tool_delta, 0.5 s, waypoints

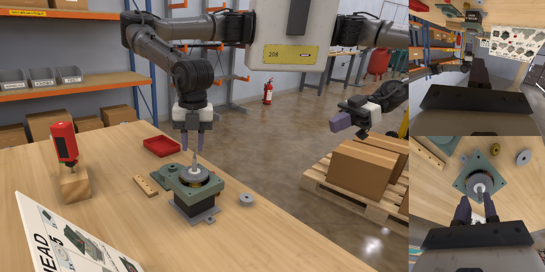R -24 271 560, 0 100 0, 100 0 1, 27. L 370 236 628, -88 43 -22, 25 0 -97, 0. Base. Camera 467, 1 41 91, 100 -2 0

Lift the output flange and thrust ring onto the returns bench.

R490505557500499499500 L500500500500500500501 B500500500
